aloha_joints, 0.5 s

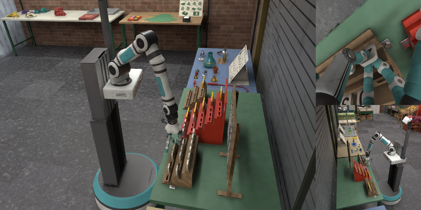R joints 34 44 119 14 13 -42, 448 -243 67, 11 -1 -99, 99 -9 11, 5, tips 0 -10 147, 108 -35 133, 6 9 146, -6 9 147, -107 -35 134. Torso joints 796. Base. Camera 569 -1501 1144, -15 83 -54, 99 15 -5
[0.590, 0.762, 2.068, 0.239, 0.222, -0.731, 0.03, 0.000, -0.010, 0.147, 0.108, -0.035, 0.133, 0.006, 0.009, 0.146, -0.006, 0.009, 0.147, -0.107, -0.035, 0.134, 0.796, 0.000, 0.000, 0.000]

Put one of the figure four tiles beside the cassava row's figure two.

[0.583, 0.674, 2.100, 0.190, 0.277, -0.674, 0.00, 0.000, 0.004, 0.138, 0.097, -0.031, 0.141, -0.001, -0.001, 0.139, 0.002, -0.002, 0.139, -0.096, -0.031, 0.142, 0.796, 0.000, 0.000, 0.000]
